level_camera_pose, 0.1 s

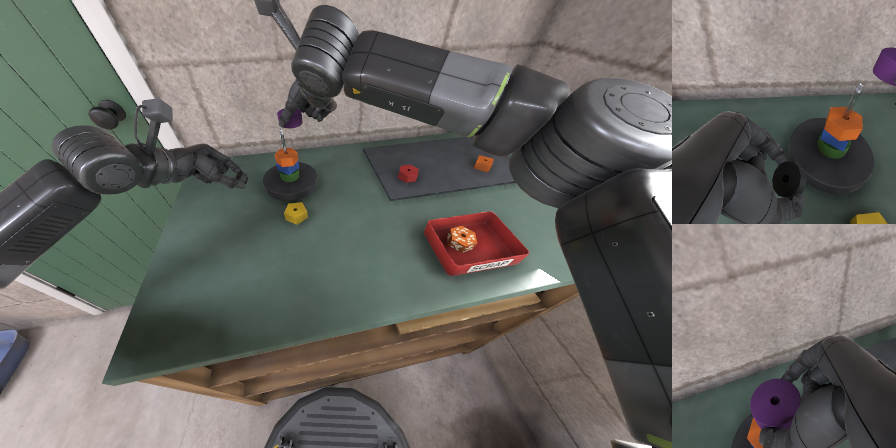R -96 207 500, -60 75 28, 43 1 90, 29, tips 15 15 125, 15 75 125, 6 44 63, -10 41 56, -22 41 51. L -219 306 411, 64 74 20, 30 0 -95, 18, tips 15 -24 124, 15 -69 125, 6 -45 63, -10 -43 56, -22 -42 51. Base. Head 2 39. Camera 402, 0 75 66, 100 0 0
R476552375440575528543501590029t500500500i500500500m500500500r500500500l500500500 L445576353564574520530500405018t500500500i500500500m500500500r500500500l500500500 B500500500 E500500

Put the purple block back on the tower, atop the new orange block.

R470554378440574529543500590015t501519497i502481496r500502499 L445576353564574520530500405003t500489498i502512497m500501500l501500501
